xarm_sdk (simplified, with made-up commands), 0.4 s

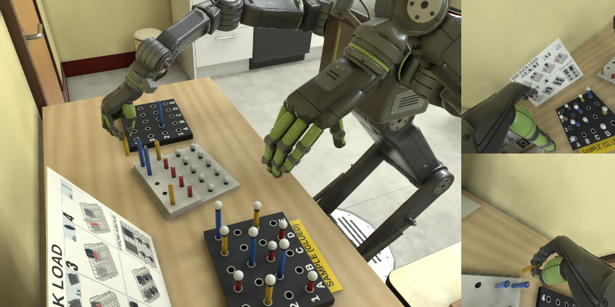R 701 -103 143, -1 0 -100, 99 -16 -1, 4, tips 15 37 125, 24 54 126, 7 58 126, -10 41 61, -22 41 55. L 478 370 359, 0 0 -100, -100 0 0, 96, tips 15 12 123, 21 -106 124, 4 -106 125, -13 -107 122, -28 -104 102. Base. Camera 736 717 678, -30 -73 -61, -93 38 0
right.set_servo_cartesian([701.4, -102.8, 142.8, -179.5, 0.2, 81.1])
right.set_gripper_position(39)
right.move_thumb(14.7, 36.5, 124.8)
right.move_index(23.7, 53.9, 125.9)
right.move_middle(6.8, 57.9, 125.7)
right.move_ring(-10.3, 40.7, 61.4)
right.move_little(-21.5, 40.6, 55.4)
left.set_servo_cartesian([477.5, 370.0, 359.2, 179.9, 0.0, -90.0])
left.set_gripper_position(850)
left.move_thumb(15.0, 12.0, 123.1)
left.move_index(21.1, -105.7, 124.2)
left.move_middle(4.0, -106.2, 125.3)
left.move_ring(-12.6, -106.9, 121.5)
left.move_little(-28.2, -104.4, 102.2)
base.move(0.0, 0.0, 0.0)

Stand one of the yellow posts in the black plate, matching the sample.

right.set_servo_cartesian([710.4, -200.9, 144.5, -179.5, 0.2, 73.3])
right.set_gripper_position(0)
right.move_thumb(15.0, 41.3, 123.6)
right.move_index(23.7, 51.4, 125.5)
right.move_middle(6.6, 56.5, 124.7)
right.move_ring(-10.0, 40.5, 61.5)
right.move_little(-21.1, 40.5, 55.2)
left.set_servo_cartesian([477.3, 369.9, 359.4, 179.8, 0.1, -90.0])
base.move(-0.2, 0.0, 0.0)
